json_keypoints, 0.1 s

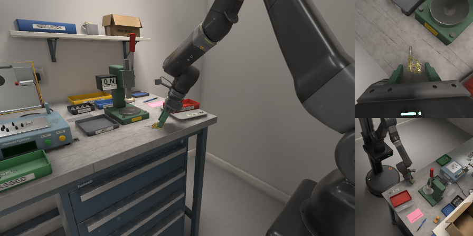R 672 3 28, 31 36 -88, 76 -65 0, 58. Camera 105 428 324, 69 -63 -37, -67 -74 2
{"arm": {"points": [635.3, -39.8, 134.1, 642.2, 28.6, 28.3, 701.8, -22.4, 28.2]}}

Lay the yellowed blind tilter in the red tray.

{"arm": {"points": [638.1, -35.8, 124.4, 645.2, 32.6, 18.6, 704.7, -18.4, 18.6]}}
